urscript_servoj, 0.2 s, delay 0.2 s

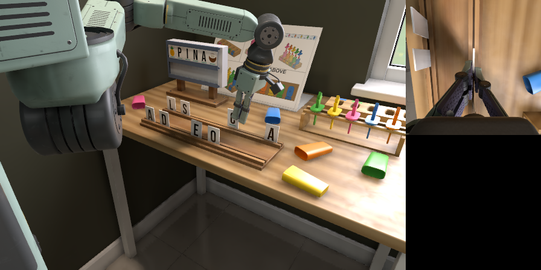R joints -60 108 97 107 82 91 32, 694 117 72, -5 25 -97, 97 23 0, 2. Torso joints 603. Camera 123 -398 426, 56 68 -48, 76 -65 -2
servoj([-1.0426, 1.8893, 1.6863, 1.8599, 1.4364, 1.5925, 0.5577])
rq_move(251)
set_torso([0.603])

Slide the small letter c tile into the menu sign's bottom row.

servoj([-1.2768, 1.8965, 1.5727, 2.0742, 1.6999, 1.3225, 0.5168])
rq_move(255)
